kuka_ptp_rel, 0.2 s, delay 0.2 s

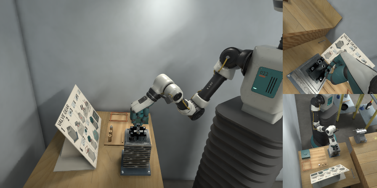R joints 11 16 122 3 -96 20, 451 -324 218, 2 -3 -100, 95 -30 3, 3, tips 17 34 124, 17 59 126, 7 45 69, -10 42 62, -22 41 56. Torso joints 401. Base. Camera 871 209 698, -56 -71 -43, -80 59 8

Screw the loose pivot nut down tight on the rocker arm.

PTP_REL {A1 -0.01, A2 0.05, A3 -0.01, A4 0.05, A5 0.02, A6 0.03}
GRIP(7.2)
SET_thumb({thumb_x -9.4, thumb_y 0.9, thumb_z 0.0})
SET_index({index_x 7.9, index_y -1.6, index_z 0.6})
